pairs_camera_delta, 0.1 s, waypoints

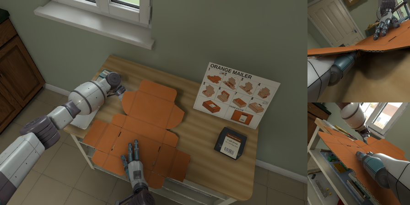R -95 337 1052, -7 23 97, -9 -97 22, 42, tips 73 125 95, 37 180 116, 6 195 119. L -101 87 1209, 24 71 66, -78 -27 57, 36, tips 72 -127 92, 37 -177 119, 6 -190 126. Base. Camera 1823, 6 -57 -82

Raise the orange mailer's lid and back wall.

R: position x=-3 y=+8 z=+4 rotation rx=-4.4 ry=-0.5 rz=+1.2 grip=-16 thumb thumb_x=+0 thumb_y=+3 thumb_z=-3 index index_x=+1 index_y=-8 index_z=+9 middle middle_x=+0 middle_y=-6 middle_z=+7 | L: position x=-5 y=+4 z=-26 rotation rx=-0.1 ry=-0.1 rz=+0.0 grip=-1 thumb thumb_x=-1 thumb_y=-1 thumb_z=-1 | base forward=+0 left=+0 turn_left=+0.0
